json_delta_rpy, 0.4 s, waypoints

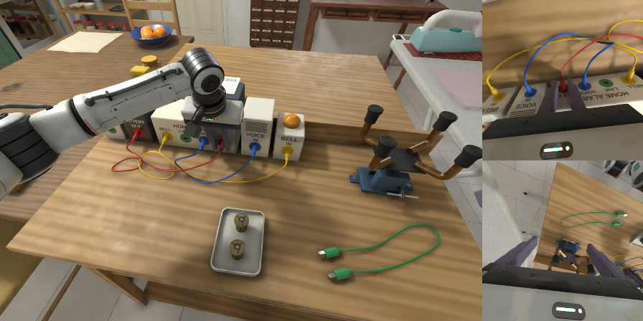R 407 -368 210, 34 7 -94, -21 98 0, 128. L 597 149 50, 30 0 -96, -1 100 0, 25. Base. Head 10 47. Camera 148 14 487, 67 12 -73, 18 -98 0

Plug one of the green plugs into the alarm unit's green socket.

{"right": {"position": {"x": -5.6, "y": 28.5, "z": -12.8}, "rotation": {"roll": -0.1, "pitch": 0.8, "yaw": 11.2}, "grip": 0.85}, "left": {"position": {"x": -19.8, "y": -1.3, "z": 32.3}, "rotation": {"roll": 0.3, "pitch": 0.3, "yaw": -0.4}}}
